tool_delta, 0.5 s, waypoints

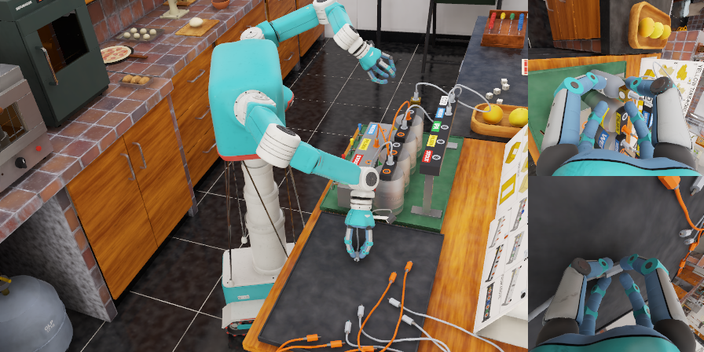R 148 1107 1093, -15 80 -58, -76 -47 -45, 16, tips 0 -14 123, 16 0 123, 0 15 124, -18 0 124. L 357 901 1769, 69 71 -12, 66 -56 49, 36, tips 0 25 123, 25 0 123, 0 -25 123, -25 0 123. Base. Camera 1138, -7 59 80, 99 11 0

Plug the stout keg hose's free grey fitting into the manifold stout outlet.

R498500503499500500484t500531476i460500464m500460463r542500463 L499500500500500500501t500500500i500500500m500500500r500500500 B500500500
